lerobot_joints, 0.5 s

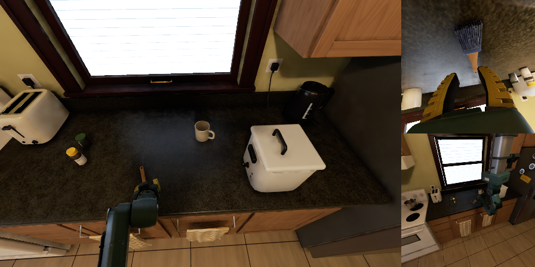R joints -75 -32 42 96 14 -63 160, 118 412 50, -4 71 -71, -100 -6 0, 44. Torso joints 438. Base. Camera 227 73 702, 23 61 -75, 94 -35 0
{"j1.pos": -74.9, "j2.pos": -32.1, "j3.pos": 41.8, "j4.pos": 95.8, "j5.pos": 14.4, "j6.pos": -62.7, "j7.pos": 160.1, "grip.pos": 48, "t1.pos": 437.8, "forward.pos": 0.0, "left.pos": 0.0, "turn_left.pos": 0.0}

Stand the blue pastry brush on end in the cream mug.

{"j1.pos": -77.1, "j2.pos": -32.2, "j3.pos": 40.9, "j4.pos": 95.0, "j5.pos": 12.6, "j6.pos": -60.4, "j7.pos": 162.4, "grip.pos": 47, "t1.pos": 437.8, "forward.pos": -0.1, "left.pos": 0.0, "turn_left.pos": 0.0}
